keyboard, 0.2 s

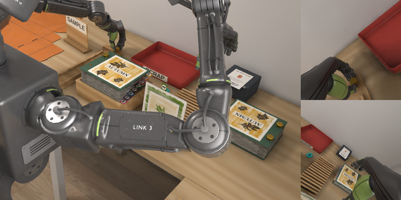R 202 528 881, -1 100 1, 60 0 80, 96, tips 15 -12 123, 21 106 124, 4 106 125, -13 107 122, -28 104 102. L -85 816 1393, 0 100 0, -59 0 -81, 13, tips 15 -33 124, 24 -62 125, 6 -60 125, -10 -43 56, -22 -42 51. Base. Camera 1632, 4 62 79, 100 -7 0

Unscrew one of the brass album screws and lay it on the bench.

L> x13 thumb -1 3 1 index 0 -2 0 middle 0 -1 0
